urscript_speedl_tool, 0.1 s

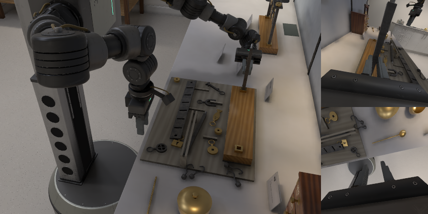R -50 666 719, 0 100 0, -24 0 -97, 36. L 373 758 1164, -22 21 -95, -97 1 23, 14. Base. Camera 1647, 0 64 77, 100 -1 0

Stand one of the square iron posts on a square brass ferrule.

speedl(in_tool([0.000, 0.000, 0.000, 0.00, 0.00, 0.00]), a=5) # right
rq_move(173) # right
speedl(in_tool([0.000, 0.000, 0.000, 0.00, 0.00, 0.00]), a=5) # left
rq_move(184) # left
set_base([0.000, 0.000, 0.00])
